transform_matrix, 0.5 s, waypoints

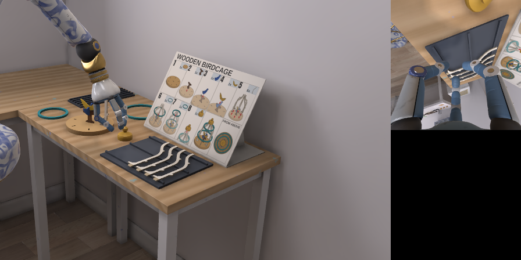R 542 15 899, 19 -37 -91, 73 -57 38, 31, tips 0 -23 146, 20 12 146, -20 12 146. Base. Camera -170 -1206 1478, 60 70 -38, 78 -63 6
matrix: 0.656 0.729 0.193 0.542 0.737 -0.566 -0.368 0.015 -0.159 0.384 -0.909 0.899; gripper: 0.031; thumb: 0.000 -0.023 0.146; index: 0.020 0.012 0.146; middle: -0.020 0.012 0.146
base: 0.000 0.000 0.000

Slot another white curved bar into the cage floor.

matrix: 0.964 0.266 0.020 0.555 0.267 -0.962 -0.060 -0.071 0.003 0.063 -0.998 0.877; gripper: 0.030; index: 0.019 0.011 0.146
